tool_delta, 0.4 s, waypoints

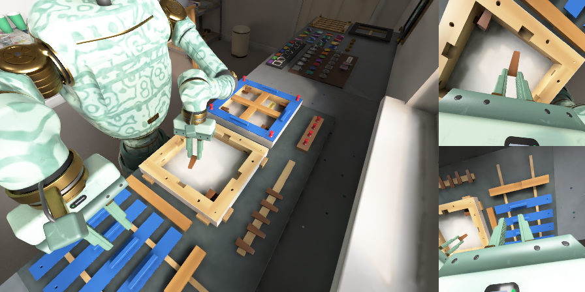R -164 328 100, 17 98 -13, -57 -1 -82, 26. L -72 482 381, -6 96 -26, -97 1 25, 19. Base. Camera 562, 1 76 65, 100 -1 0

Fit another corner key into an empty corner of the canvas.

R500500500500500500500 L501569503489499537481
